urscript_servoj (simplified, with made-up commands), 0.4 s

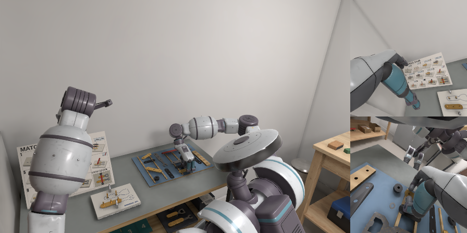R joints 137 49 -101 103 132 -99 -110, 607 -207 14, -3 1 -100, -96 27 3, 8, tips 24 37 132, 26 77 134, 8 54 90. L joints 145 68 -54 106 82 -97 38, 659 397 449, 24 -8 -97, -97 -4 -24, 119, tips 22 14 152, 30 -130 154, 6 -130 154. Torso joints 268. Base. Camera -164 690 884, 64 -65 -40, -70 -71 3
right: servoj([2.3847, 0.8583, -1.7654, 1.7985, 2.3009, -1.7272, -1.9218])
right: rq_move(238)
right: set_thumb([0.024, 0.037, 0.132])
right: set_index([0.026, 0.077, 0.134])
right: set_middle([0.008, 0.054, 0.090])
left: servoj([2.5225, 1.1803, -0.9367, 1.8425, 1.4267, -1.6877, 0.6642])
left: rq_move(0)
left: set_thumb([0.022, 0.014, 0.152])
left: set_index([0.030, -0.130, 0.154])
left: set_middle([0.006, -0.130, 0.154])
set_torso([0.268])
set_base([0.000, 0.000, 0.0000])

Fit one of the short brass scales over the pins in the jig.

right: servoj([2.4054, 0.8571, -1.7588, 1.7928, 2.3221, -1.7463, -1.9138])
right: rq_move(255)
right: set_thumb([0.025, 0.042, 0.132])
right: set_index([0.027, 0.073, 0.134])
right: set_middle([0.008, 0.054, 0.087])
left: servoj([2.5156, 1.1836, -0.9390, 1.8467, 1.4259, -1.6818, 0.6655])
set_torso([0.271])
set_base([0.000, 0.000, 0.0001])
